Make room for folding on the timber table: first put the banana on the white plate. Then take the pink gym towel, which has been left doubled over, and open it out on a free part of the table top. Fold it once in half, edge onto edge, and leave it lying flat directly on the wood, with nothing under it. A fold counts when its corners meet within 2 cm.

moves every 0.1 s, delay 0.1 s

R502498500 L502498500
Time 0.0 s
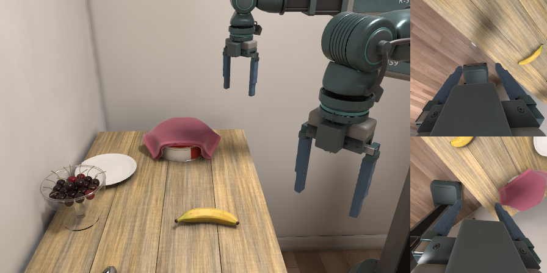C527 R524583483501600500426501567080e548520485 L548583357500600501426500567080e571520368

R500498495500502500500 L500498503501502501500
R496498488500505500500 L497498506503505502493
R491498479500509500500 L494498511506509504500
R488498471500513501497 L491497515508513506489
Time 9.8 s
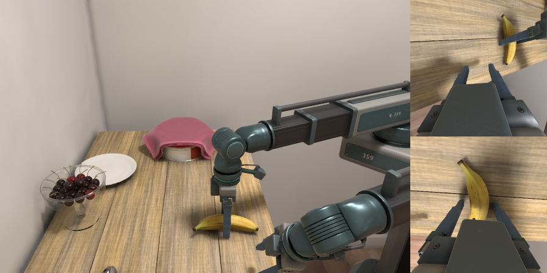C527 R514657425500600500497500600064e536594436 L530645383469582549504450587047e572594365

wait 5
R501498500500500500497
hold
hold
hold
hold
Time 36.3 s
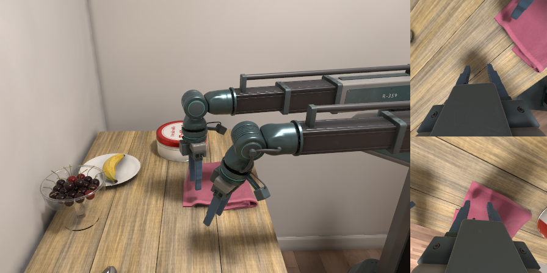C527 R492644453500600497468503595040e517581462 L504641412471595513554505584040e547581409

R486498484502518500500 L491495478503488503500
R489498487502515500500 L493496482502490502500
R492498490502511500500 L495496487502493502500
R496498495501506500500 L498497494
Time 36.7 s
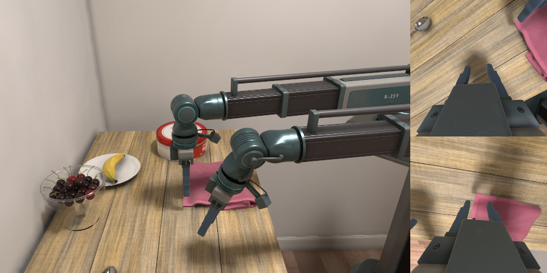C527 R486645447500600500492500600040e511581454 L500640404465593512540503592040e546581402

L500497498500499501500
hold
hold
R503498500
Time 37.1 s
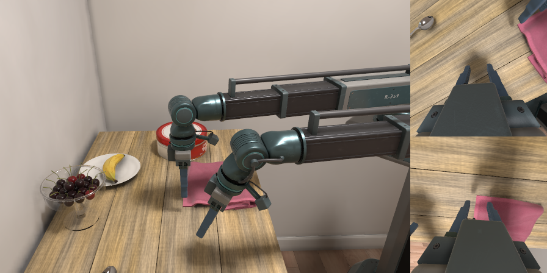C527 R485645446500600500495500600040e509581453 L499640402464593511538503593040e546581401

R504498500
R504498499
R504498499
hold
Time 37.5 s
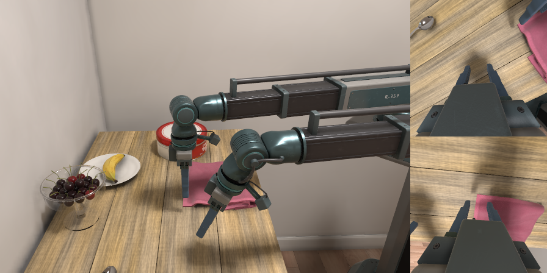C527 R486645446500600500495500600040e510581453 L499640402464593511538503592040e546581401

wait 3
L502499500
R502503500e500505500 L502503500e499505500
R502511500e500514500 L502512500e499514500
R501520500e500520500 L501520500e498520500
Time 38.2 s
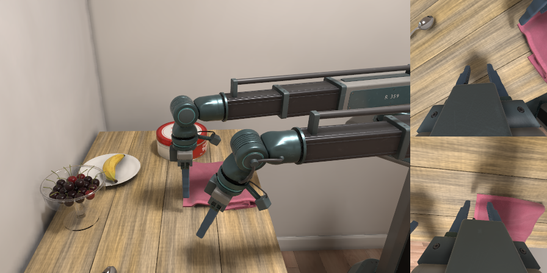C527 R487645446500600500495500600040e510582452 L499640403464593511538503592040e546582401

R501523500e499523500 L501523500e497523500
R501522500e500523500 L501522500e499523500
R501517500e500519500 L501517500e500519500
R501508500e500510500 L501508500e499510500
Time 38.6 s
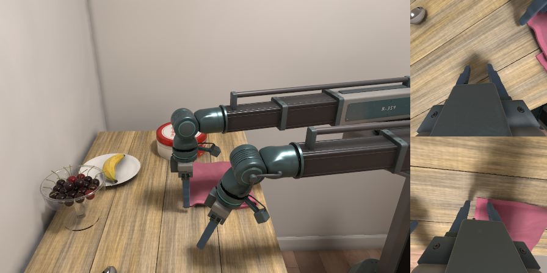C527 R487655446500600500495500600040e511591452 L499650403464593511538503592040e546591401

hold
hold
hold
R501498500499500500460
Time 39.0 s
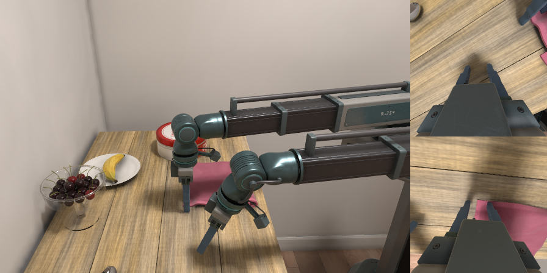C527 R487657446500600501495499600040e510594452 L499652402464593511538503592040e546594401

hold
hold
hold
hold
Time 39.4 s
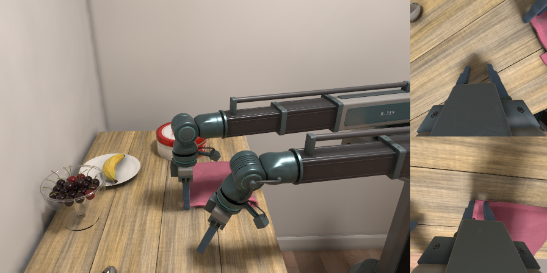C527 R487657446500600501495499600015e510594452 L499652403464593511538503592040e546594401

hold
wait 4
R502498500496500501500 L500499504500498500500
R502498502492500502500 L499499508499496500500
R503496504487500502500 L497499513498494500500
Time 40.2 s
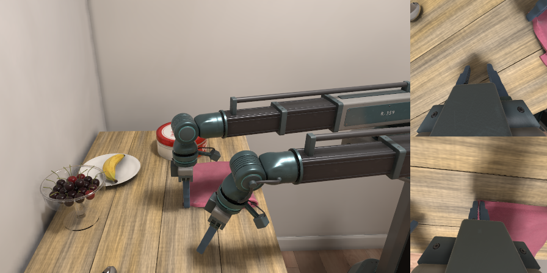C527 R487657446500600499495501600004e511594453 L499652403464593511537503593040e546594402

R504494506484500502500 L496498515497493500500
R505491507482500502500 L495498517497492501500
R505489507482500503500 L496497519497492501500
R506486509482500503500 L496496520498491502500
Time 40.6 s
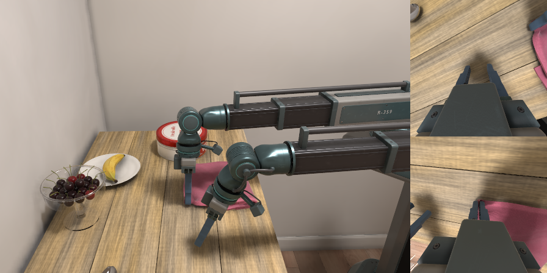C527 R488655448497597478494522597004e514594466 L497653409464593504528507596040e545594411

R507484512482500503500 L495495522499491504500
R510481517482500502500 L494492526501490506500
R514479523482500502500 L493490531503489509500
R517477529482500503500 L494489536504489510500
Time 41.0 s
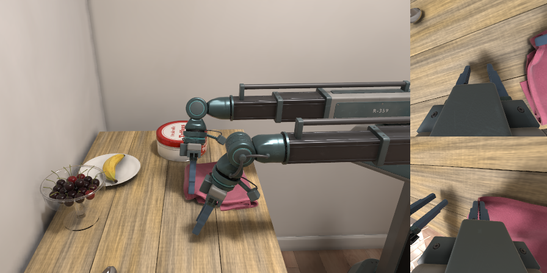C527 R490650453494588454493546589003e519594483 L494651418459591497514509599040e545594423

R520476533483500503500 L495489539505490509500
R521478537486500502500 L496492540505492506500
R522481538488500501500 L497495538505493503500
R519485532491500501500 L498497531503495502500
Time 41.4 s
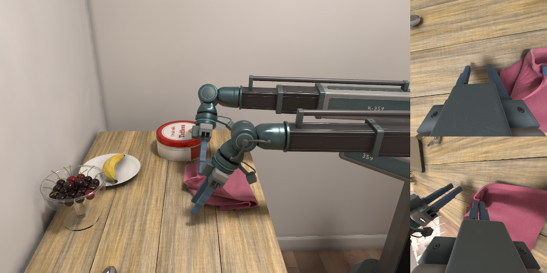C527 R497641467491575434492565575003e528594505 L491648434449586496498504600040e548594437

R514489523494500501500 L499497523502496501500
R508494512 L500498512
hold
hold
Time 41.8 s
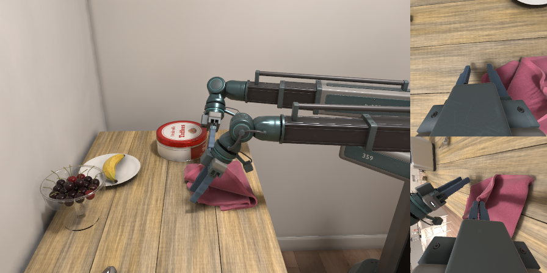C527 R503637477490568428491572569003e533594517 L490648444448585495492500600040e548594446

hold
R501497500
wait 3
L501498499
hold
hold
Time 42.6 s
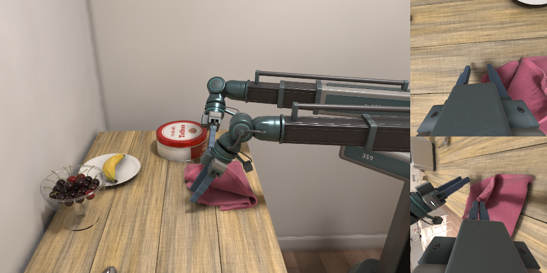C527 R503637477490568428491572569003e533594517 L490648444448585496492500600040e548594446

hold
L506500501500503498500
L511502501500506496500
L518504501500509495500
L522505502500511493500
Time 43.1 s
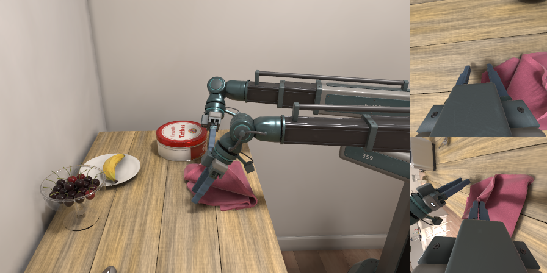C527 R503637477490568428491572569003e533594517 L492649444450587498496500600040e548594445

L524508502500510490500
L522509502499507488500
L517507501499504489500
L511504501499502492500
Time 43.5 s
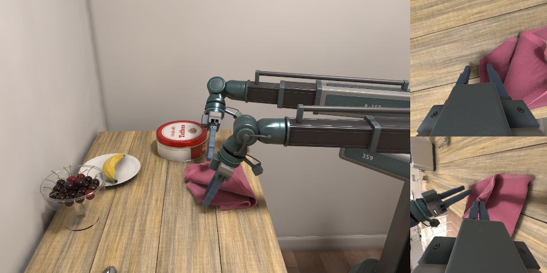C527 R503637477490568428491572569003e533594517 L501652445462592504510500599040e550594442

L506501500
L502499500500500498500
hold
L501498499
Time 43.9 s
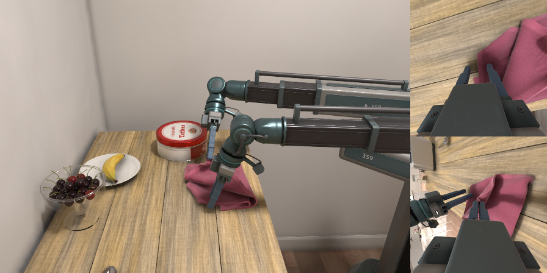C527 R503637477490568428491572569003e533594517 L504654446469595504512500599040e548594443

R501498500
R501501500e499504501 L501501500e500504501
R501505500499500500500e499508501 L501506500e500508501
R501506500e499509501 L501507500e500509501
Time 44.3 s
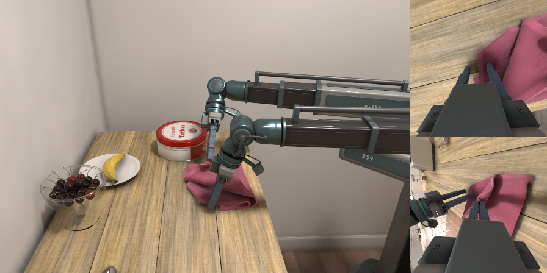C527 R503638477490569428491572569003e533594517 L504655445470595504512500599040e548594442

R501503500 L501503500e500505501
Le500501501
hold
hold
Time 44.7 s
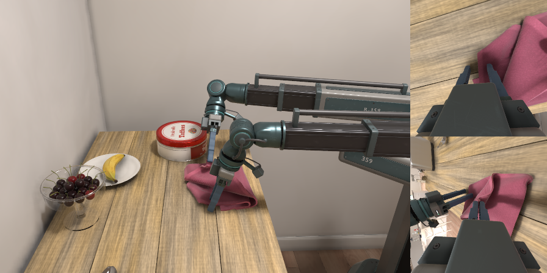C527 R503640477490568428491572569003e533597517 L504657445470595504512500599040e548597442

L501499500500500500460
hold
hold
L501499500499500500500
hold
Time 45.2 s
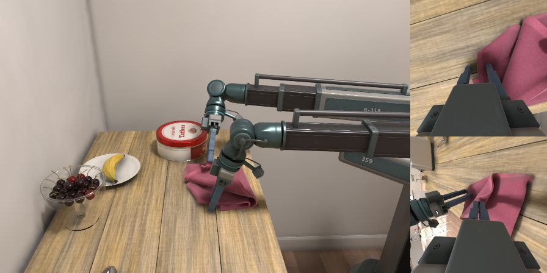C527 R503640477490568428491572569003e533597517 L504657446469595505512499599030e548597442

R501498499
hold
L500499498
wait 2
L501496498500500504500
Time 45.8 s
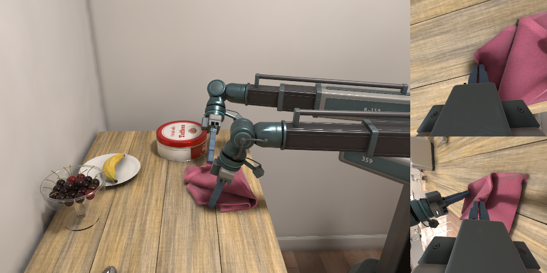C527 R503640477490568428491572569003e533597517 L504657446469595504512500599003e548597442

L502493498501500508500
L503488498501500513500
L504482499502500517500
L505478499502500519500
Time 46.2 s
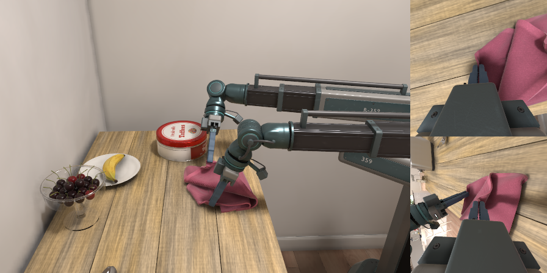C527 R503640477491568428491572569003e533597517 L504655445460591505512500599002e555597442

L505475498503500519500
L505473498503500519500
L505472498502500518500
L504475499502500515500
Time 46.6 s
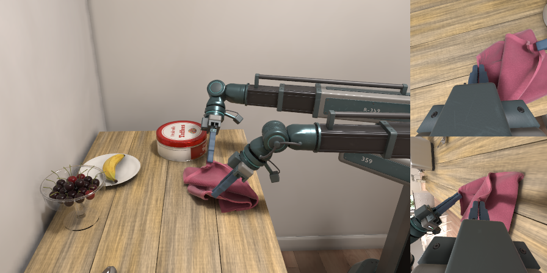C527 R503640477490568428491572569003e533597517 L506645445437577508512500599002e571597439

L503481499502500511500
L502489499501500506500
hold
L501498500
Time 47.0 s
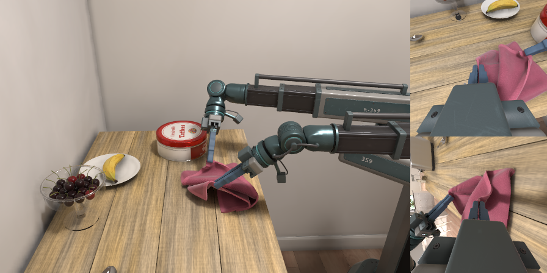C527 R503640477490568428491572569003e533597517 L507638444425565509512500599002e579597438

hold
hold
hold
L501498501
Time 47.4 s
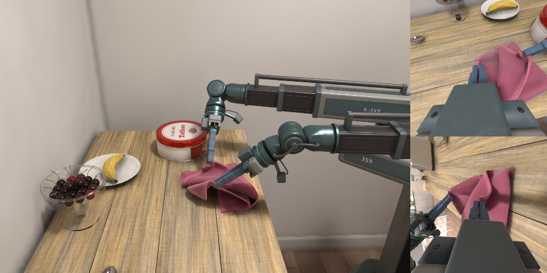C527 R503640477490568428491572569003e533597517 L507638444425565509512500599002e579597438

hold
hold
hold
hold
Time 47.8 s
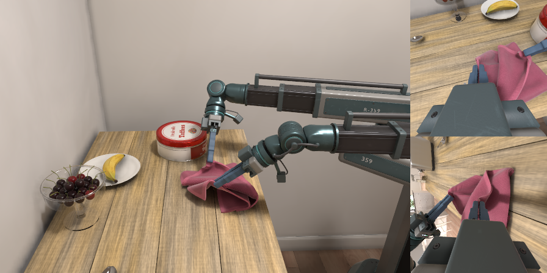C527 R503640477490568428491572569003e533597517 L507638445425565509512500599002e579597439

hold
L496503499500500497500
L491507498499500494500
L490512498499500491500
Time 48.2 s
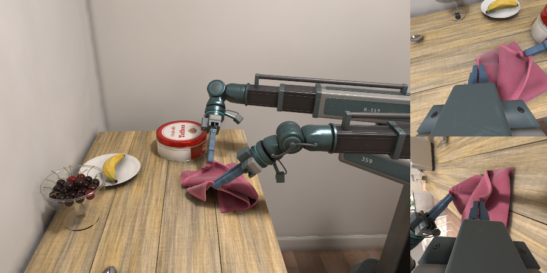C527 R503640477490568428491572569003e533597517 L505639444426567509512500599002e578597439

L494515499498500489500
L506516501498500488500
L517516504498500487500
L522515504499500487500
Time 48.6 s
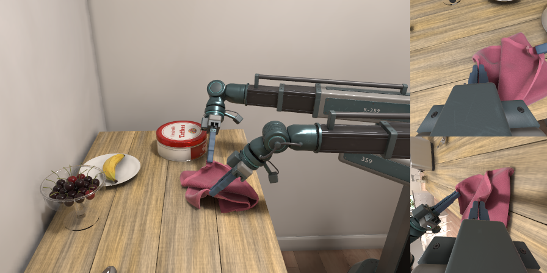C527 R503640477490568428491572569003e533597517 L505646444438578507512500599002e569597439

L519513504499500487500
L514512503498500488500
L510511503498500488500
L507508502499500490500
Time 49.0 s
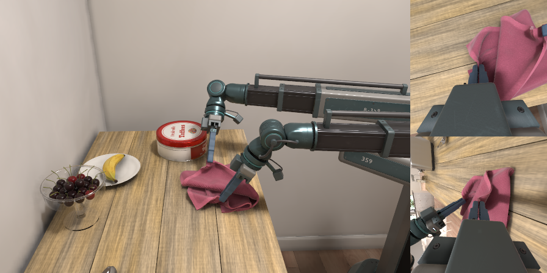C527 R503640477490568428491572569003e533597517 L512652446453588505512500599002e567597442

L505505501499500492500
L503502500
L502500500500500498500
hold
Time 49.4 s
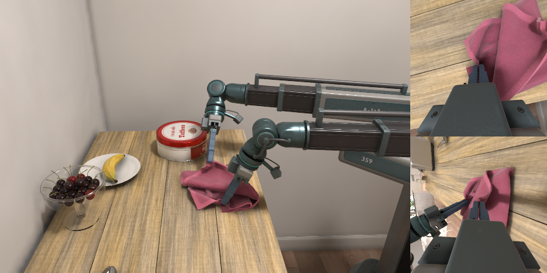C527 R503640477490568428491572569003e533597517 L513655446461592504512500599002e563597443

hold
L501498500500500500539
hold
hold
hold
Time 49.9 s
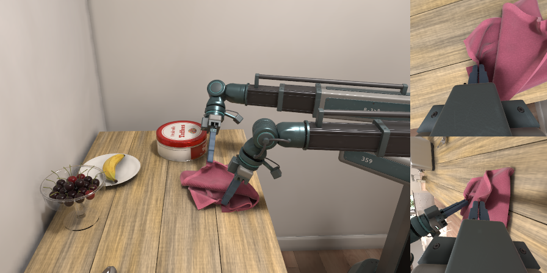C527 R503640477490568428491572569003e533597517 L513655447461592504512500599010e563597443

hold
hold
hold
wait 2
L500495499500498503500
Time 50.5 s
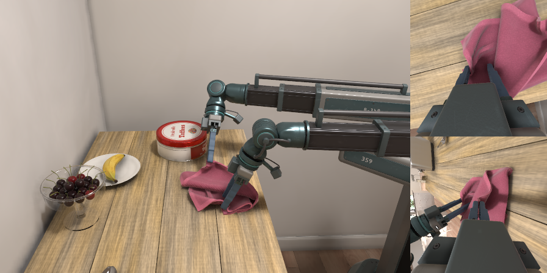C527 R503640477490568428491572569003e533597517 L513655447461592505512500599041e563597443

L499492498500496506500
L499488498501494510500
L496485497501493512500
L485484493501494512500
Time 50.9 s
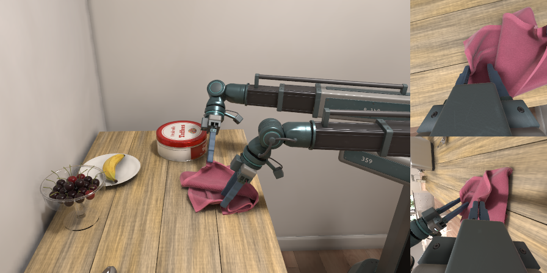C527 R503640477490568428491572569003e533597517 L512652446451587502505500600041e567597443

L472486490501495510500
L469491489500497506500
L475494492500499503500
L487496496
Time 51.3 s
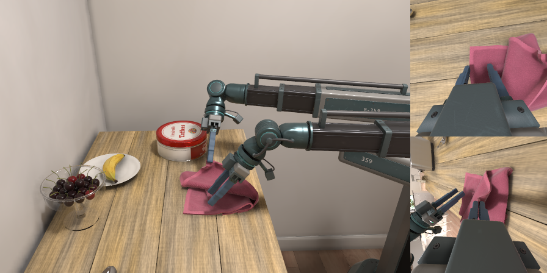C527 R503640477490568428491572569003e533597517 L501648442441581499499500600041e564597442

L497497498
hold
hold
L495500498500502498500
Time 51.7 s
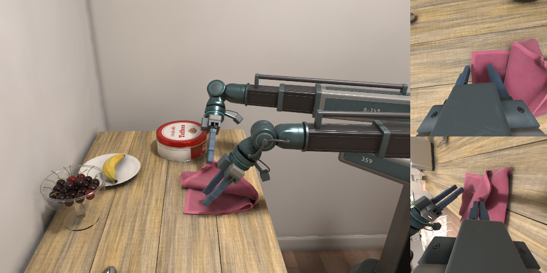C527 R503640477490568428491572569003e533597517 L499648441441581499499500600041e562597441

L487504495499503496500
L478507492499504493500
L474509491500505490500
L478510492500505489500
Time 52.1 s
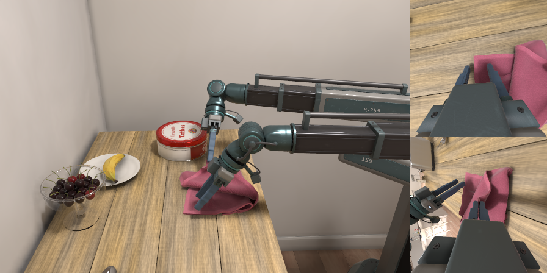C527 R503640477490568428491572569003e533597517 L492650439447585502504501600041e553597438

L487510494499503488500
L495509497499501488500
L499508499499500489500
L501505500499500490500
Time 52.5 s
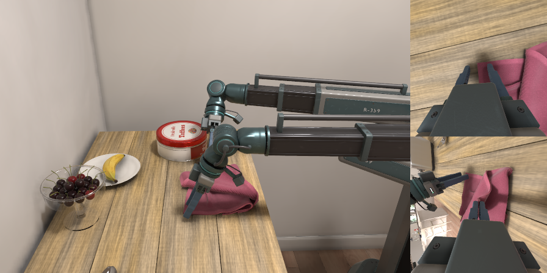C527 R503640477490568428491572569003e533597517 L487655437462593503508500600041e537597435

L502503500499500493500
hold
L502500500500500498500
hold
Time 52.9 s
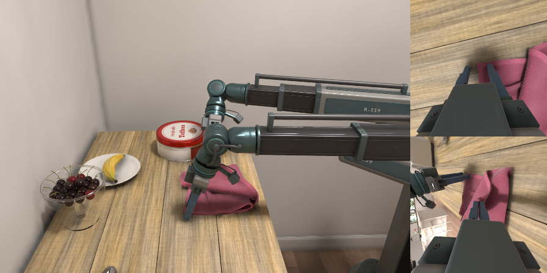C527 R503640477490568428491572569003e533597517 L487657437470595503508500600041e531597435

hold
L501499500499501500460
hold
hold
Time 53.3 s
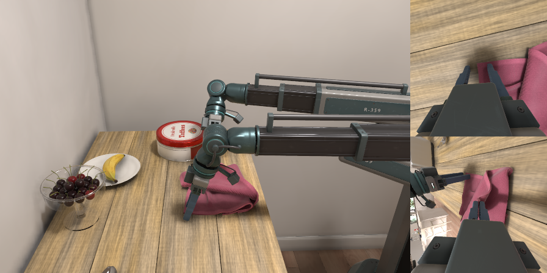C527 R503640477490568428491572569003e533597517 L487657437470595504508499600041e531597435

hold
hold
hold
hold
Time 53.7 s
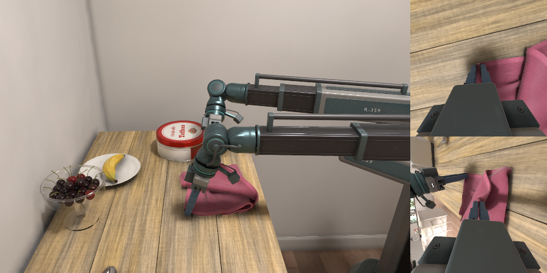C527 R503640478490568427491572569003e533597517 L487657438470595504509498600005e531597435

hold
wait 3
R501498499499499499500 L501497495500500503500
R501497500498499498500 L502493494502500508500
R502495500498499497500 L503487493504500513500
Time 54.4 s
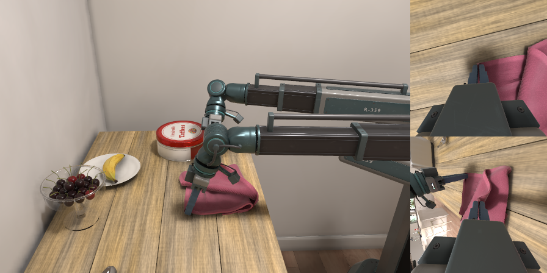C527 R503640477491568427491572569003e533597517 L487657437469595504509499600003e532597435

R504493500497498497500 L504481494506500517500
R504492501496498497500 L505477494507501519500
R504493501496498496500 L505475494507501519500
R504492501496498496500 L506473493507501519500
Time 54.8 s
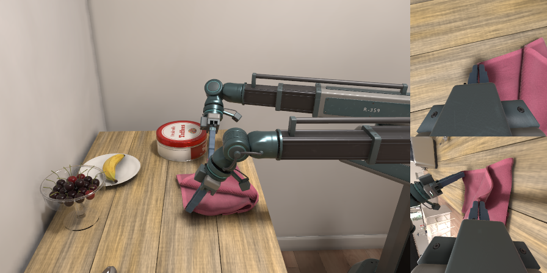C527 R504638477496566425493575566003e531597519 L488651434449585511510493599003e545597429

R504490501495498496500 L506470492507501518500
R505486501493498497500 L508467490506500519500
R506482501491499497500 L509465488506500519500
R508476501488499498500 L512463485505500519500
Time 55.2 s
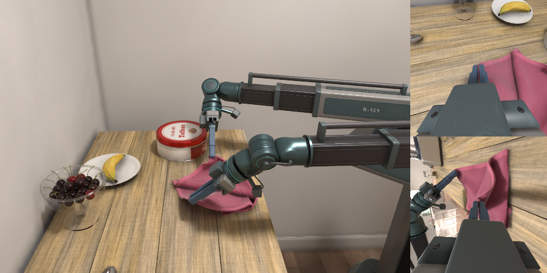C527 R505635478502560420495580560003e528597522 L490640431429567519513487598003e560597422

R510471501485500499500 L515462481504500519500
R513466501483501501500 L520461477502499519500
R517462502482501502500 L524460473501498519500
R521460503481502504500 L529460472501497519500
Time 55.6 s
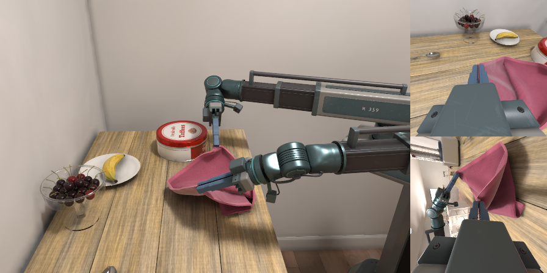C527 R509625478502544410497590544003e531597527 L496625423413544521517486598003e576597414

R523460503482503505500 L533460471500497518500
R525462503483504506500 L537462469499496517500
R526464503484504506500 L539465469498496517500
R527466504485504505500 L539467469497496516500
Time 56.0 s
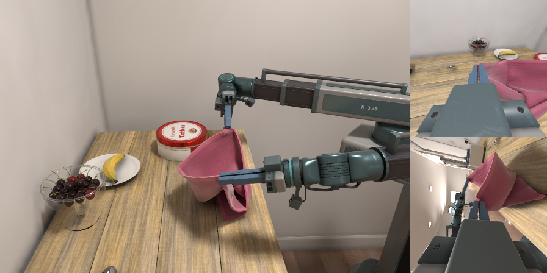C527 R518610480496520402492598520003e543597532 L510609411403520517515491598003e595597407

R528467504485503505500 L540468469496495515500
R528468504487503505500 L542469469496495514500
R529469504487504505500 L543470470496494513500
R530470504488504506500 L544470471495494513500
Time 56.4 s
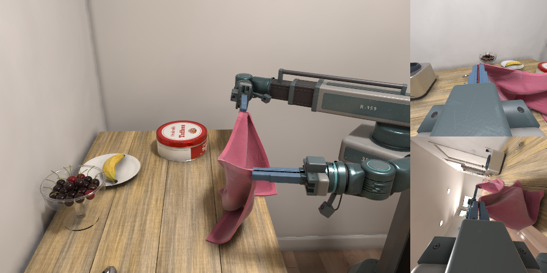C527 R529597482490499400486599501003e557597534 L527597398400500510510499600003e613597400

R530471504488504506500 L543471473495494513500
R525476503490504505500 L536476478496495510500
R518482502493503504500 L526482484497496507500
R510490501 L514489491498497504500
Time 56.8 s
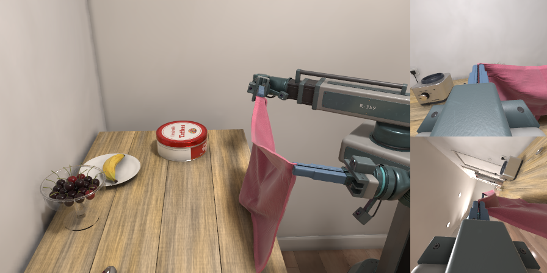C527 R541586484485482403478597486003e572597533 L544587387402483502501506600003e628597396

R504495500498500501500
L501498500
hold
hold
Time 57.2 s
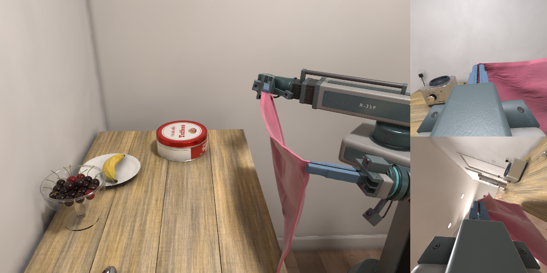C527 R543584484484479404476596483003e574597532 L547584385402479500498508600003e631597396

hold
hold
hold
R498506500503500500500 L498506498501500497500
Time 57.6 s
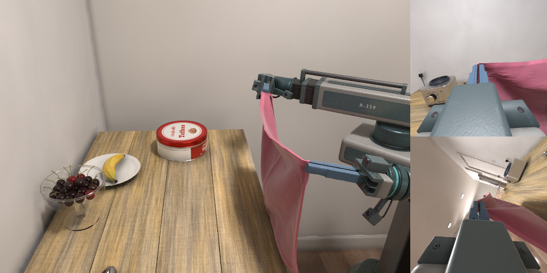C527 R543584484484479404476596483003e574597532 L547584385402479500498508600003e631597396

R495516500507499498500 L494516496501500492500
R490527499512498497500 L490527495502500487500
R487534499516498496500 L487534495503500484500
R483538499517497495500 L484537495503500483500
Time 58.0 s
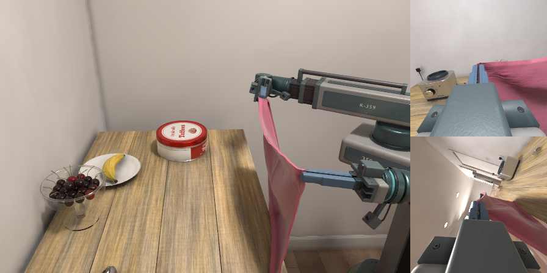C527 R540591484485489402479597493003e571597533 L545591384401490500500506600003e630597395

R480538500517496494500 L480538495503500482500
R475537500517496493500 L476537496503500483500
R472536499516495492500 L472535497503500483500
R469535499516495492500 L469535498503500483500
